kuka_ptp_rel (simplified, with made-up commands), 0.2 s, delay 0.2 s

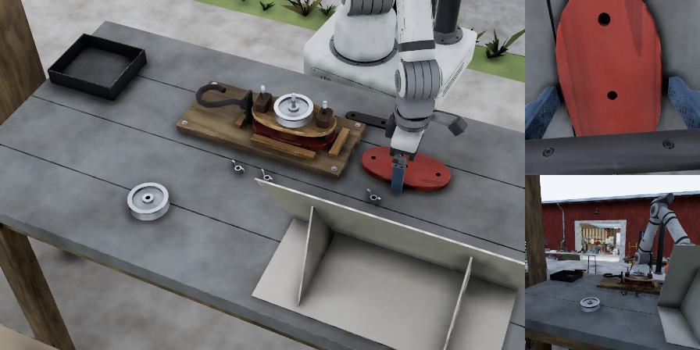R joints -38 21 119 0 40 -62, 411 270 835, 0 0 -100, 99 16 0, 108. Torso joints 387. Base. Camera 1413 615 1932, -56 -39 -73, -53 84 -4

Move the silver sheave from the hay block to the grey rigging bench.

PTP_REL {A1 0.00, A2 -1.18, A3 -0.46, A4 0.00, A5 1.63, A6 -0.01}
GRIP(108.4)
